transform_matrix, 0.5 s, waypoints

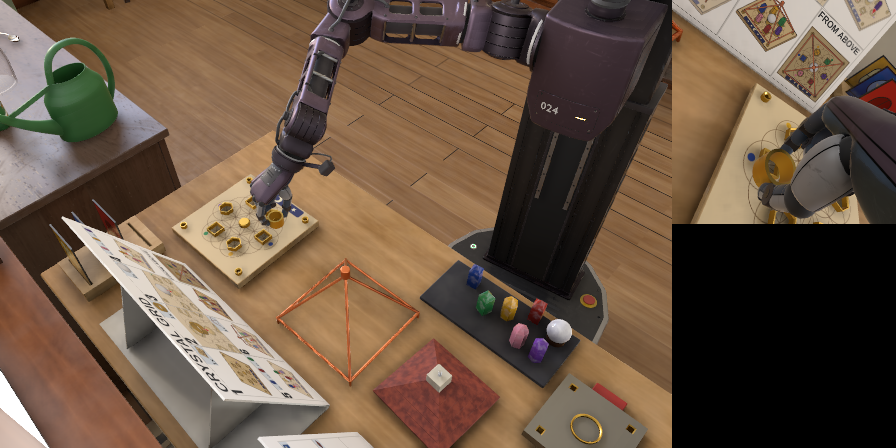R 565 -380 73, -1 0 -100, 94 -34 -1, 16, tips 13 20 104, 12 58 105, 5 38 53, -9 35 48, -18 35 43. Base. Camera 1073 186 881, -52 -42 -75, -59 81 -5
matrix: 0.340 0.940 -0.007 0.565 0.940 -0.340 -0.001 -0.380 -0.003 -0.006 -1.000 0.073; gripper: 0.016; thumb: 0.013 0.020 0.104; index: 0.012 0.058 0.105; middle: 0.005 0.038 0.053; ring: -0.009 0.035 0.048; little: -0.018 0.035 0.043
base: 0.000 0.000 0.000

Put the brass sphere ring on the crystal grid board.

matrix: 0.424 0.906 -0.001 0.581 0.906 -0.424 -0.004 -0.461 -0.004 0.001 -1.000 0.056; gripper: 0.000; thumb: 0.014 0.033 0.100; index: 0.014 0.044 0.101; ring: -0.009 0.035 0.047
